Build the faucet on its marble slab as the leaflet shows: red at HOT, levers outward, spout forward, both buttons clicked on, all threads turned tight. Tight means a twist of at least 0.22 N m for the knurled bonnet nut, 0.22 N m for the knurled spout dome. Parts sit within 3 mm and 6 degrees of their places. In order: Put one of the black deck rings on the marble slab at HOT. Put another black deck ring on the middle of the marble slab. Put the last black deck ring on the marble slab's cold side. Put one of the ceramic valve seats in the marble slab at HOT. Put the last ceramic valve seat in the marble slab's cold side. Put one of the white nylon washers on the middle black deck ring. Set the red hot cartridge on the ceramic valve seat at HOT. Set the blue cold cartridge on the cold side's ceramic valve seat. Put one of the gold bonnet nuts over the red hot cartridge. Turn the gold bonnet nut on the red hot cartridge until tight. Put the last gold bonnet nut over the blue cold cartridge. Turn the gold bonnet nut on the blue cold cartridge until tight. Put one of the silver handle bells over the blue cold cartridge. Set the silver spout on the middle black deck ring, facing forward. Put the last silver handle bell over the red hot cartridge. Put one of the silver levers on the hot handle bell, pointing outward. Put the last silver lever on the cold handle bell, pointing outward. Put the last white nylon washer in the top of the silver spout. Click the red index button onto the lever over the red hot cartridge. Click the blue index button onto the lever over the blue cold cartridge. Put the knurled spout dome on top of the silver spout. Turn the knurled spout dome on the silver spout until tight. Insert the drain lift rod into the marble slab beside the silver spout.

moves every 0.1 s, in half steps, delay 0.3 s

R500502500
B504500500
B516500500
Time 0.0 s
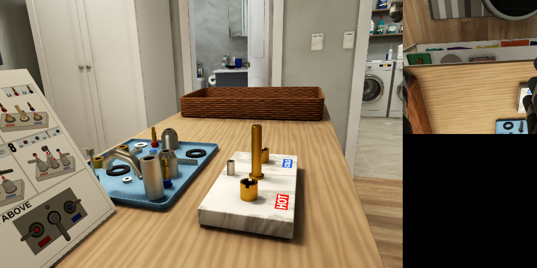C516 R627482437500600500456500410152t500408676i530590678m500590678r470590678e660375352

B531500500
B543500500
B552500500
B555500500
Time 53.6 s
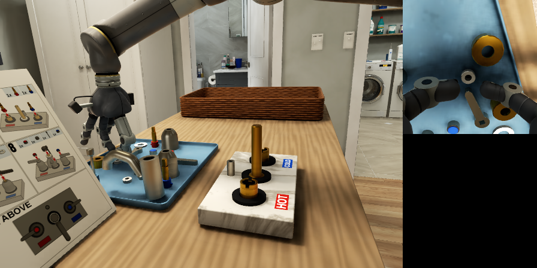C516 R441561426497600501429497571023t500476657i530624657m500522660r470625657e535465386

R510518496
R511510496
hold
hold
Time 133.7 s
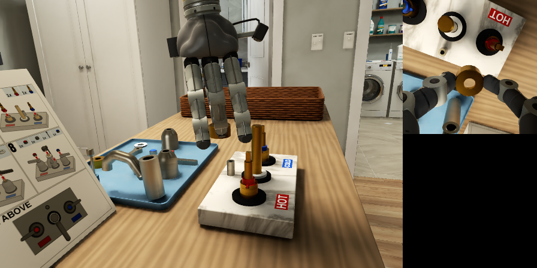C516 R508529369512599495506494400032t500471676i530594677m500526678r470599675e586410390

R524510473498470500500
R516510485500484500500
R509504492
hold
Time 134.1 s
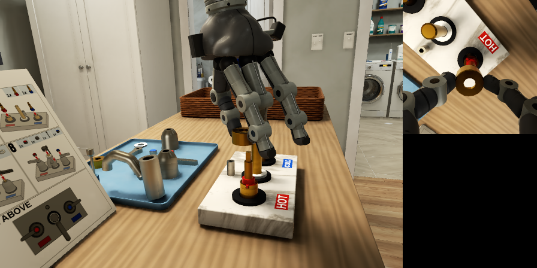C516 R516530359513599500543494410032t500471676i530594677m500526678r470599675e589407387

hold
R502498500498500500500
hold
R502506500
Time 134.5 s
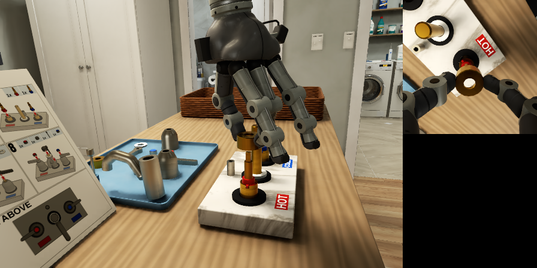C516 R518531358513599500547494412032t500471676i530594677m500526678r470599675e589407387

R504516499500500502500
R504524499
R504528499
R502530500
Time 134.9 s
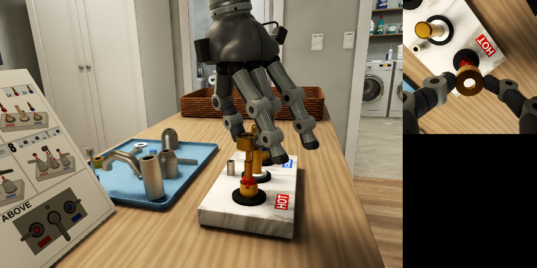C516 R517532358513599500547493412032t500471676i530594677m500526678r470599675e589407387

R504528497
R504522497
R504516499
R502510500
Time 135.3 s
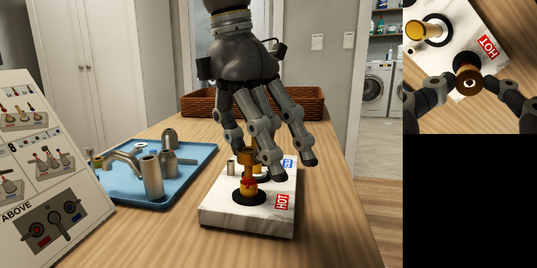C516 R517538358513599500547494412032t500471676i530594677m500526678r470599675e585410389

R502504500
R502502500
hold
R502502498
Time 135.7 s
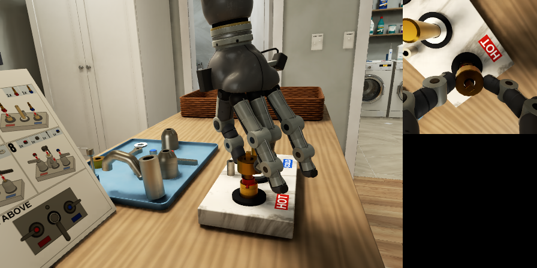C516 R518542358513599500548494412032t500471676i530594677m500526678r470599675e583411390

hold
R504502499
R504504499
R502504500
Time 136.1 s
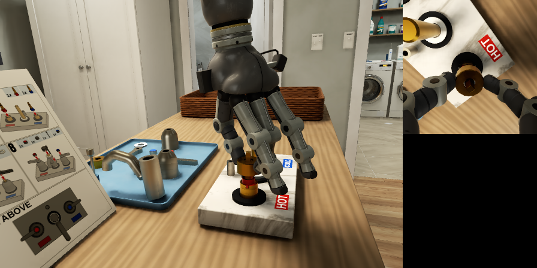C516 R517542358513599500548494412032t500471676i530594677m500526678r470599675e583412390

R502504500
hold
hold
hold
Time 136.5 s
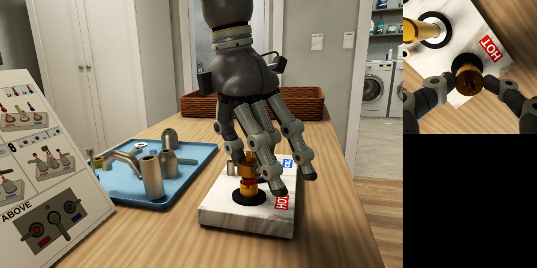C516 R517543358513599500548494412032t500471676i530594677m500526678r470599675e582412391

hold
hold
R500500500
hold
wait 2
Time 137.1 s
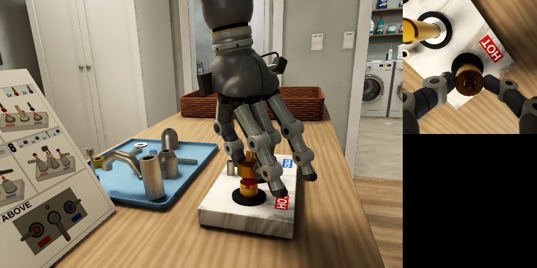C516 R518543359513599500548494412032t500471676i530594677m500526678r470599675e582412391

hold
R504506497
R504514497
R502516498
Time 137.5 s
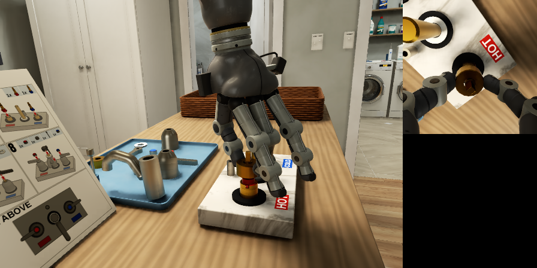C516 R517543359513599500548494412032t500471676i530594677m500526678r470599675e582412391

R502514500500500502500
R502510500
R504506499
hold
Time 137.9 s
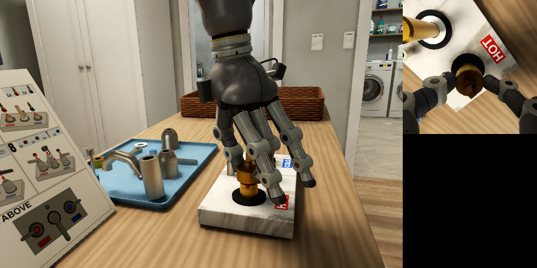C516 R517546359513599500548494412032t500471676i530594677m500526678r470599675e580414391

R502504498
R502504498
R502504500
hold
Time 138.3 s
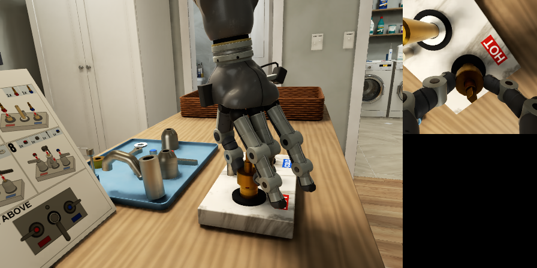C516 R517547359512599500547494412032t500471676i530594677m500526678r470599675e580414392

hold
R502502498509510505500t500515495m500475491
R501502496518520509500t500516494m500474490
R501502494524524510500m500473490
R501504494524530510500t500517494
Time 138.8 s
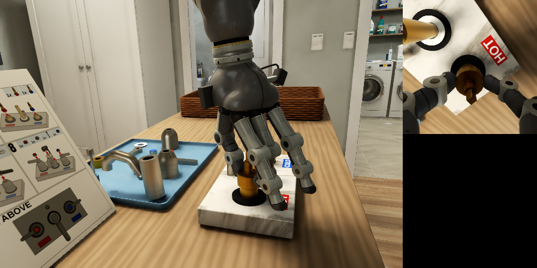C516 R518548359512599501546495412032t500471675i530594677m500527678r470599675e579413390

R499504496519556513500e471504475
R500502498511584516500m500476492
R500502500507596517500
R500502500507598517500
